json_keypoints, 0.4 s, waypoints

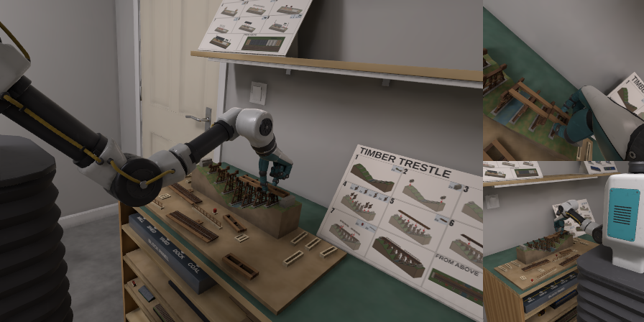R 628 -326 130, 1 -4 -100, 100 -5 1, 14, tips 16 27 124, 16 67 125, 7 45 62, -10 43 56, -22 42 51. Base. Camera -37 -742 462, 74 59 -32, 65 -76 9
{"arm": {"points": [626.7, -320.6, 249.5, 611.0, -325.0, 129.5, 644.4, -326.8, 129.8], "thumb": [16.4, 27.4, 124.3], "index": [15.6, 66.8, 125.1], "middle": [6.7, 45.2, 62.4], "ring": [-10.1, 43.2, 55.8], "little": [-22.0, 42.1, 51.0]}, "base": [0.0, 0.0, 0.000]}

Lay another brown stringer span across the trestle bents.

{"arm": {"points": [627.2, -320.1, 241.9, 618.0, -324.6, 121.9, 638.1, -325.9, 122.1], "thumb": [16.4, 44.4, 119.3], "index": [17.2, 50.8, 120.9], "middle": [6.8, 44.4, 63.3], "ring": [-10.2, 43.4, 55.6], "little": [-21.3, 41.2, 50.9]}, "base": [0.1, -0.1, -0.001]}
